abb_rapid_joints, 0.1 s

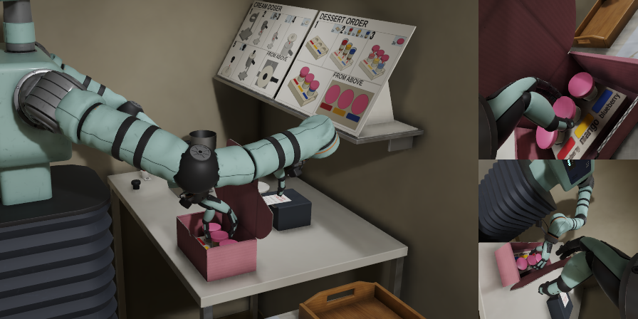R joints 48 52 -31 65 159 -124 -59, 475 -279 254, 4 30 -95, -48 84 25, 62, tips 13 1 104, 18 76 105, 3 77 105. L joints 61 4 -84 74 45 -82 108, 426 -122 68, 0 0 -100, -98 20 0, 44, tips 12 -11 105, 18 -67 105, 4 -68 105. Torso joints 378. Base. Camera -151 -1417 765, 41 85 -33, 90 -44 1
T_ROB_R: MoveAbsJ [48.5,52.0,-30.7,65.3,159.2,-124.5,-59.4], vmax, fine, tool0;
T_ROB_R: g_MoveTo 62.4;
T_ROB_R: Set_thumb [12.5,1.4,104.5];
T_ROB_R: Set_index [18.0,76.3,105.4];
T_ROB_R: Set_middle [3.5,76.6,105.1];
T_ROB_L: MoveAbsJ [60.9,3.9,-83.6,74.4,44.7,-82.2,108.5], vmax, fine, tool0;
T_ROB_L: g_MoveTo 43.8;
T_ROB_L: Set_thumb [11.6,-11.2,104.7];
T_ROB_L: Set_index [17.9,-67.1,105.3];
T_ROB_L: Set_middle [3.7,-68.1,105.2];
Set_torso [377.5];
Set_base [0.0,0.0,0.0];

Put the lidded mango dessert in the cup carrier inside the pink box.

T_ROB_R: g_MoveTo 62.2;
T_ROB_R: Set_index [18.0,76.1,105.4];
T_ROB_R: Set_middle [3.4,77.2,105.0];
T_ROB_L: MoveAbsJ [60.8,3.9,-83.7,74.3,44.7,-82.1,108.4], vmax, fine, tool0;
T_ROB_L: g_MoveTo 49.7;
T_ROB_L: Set_thumb [11.7,-7.7,104.7];
T_ROB_L: Set_index [18.0,-70.7,105.4];
T_ROB_L: Set_middle [3.7,-71.4,105.2];
Set_base [0.0,0.1,0.0];
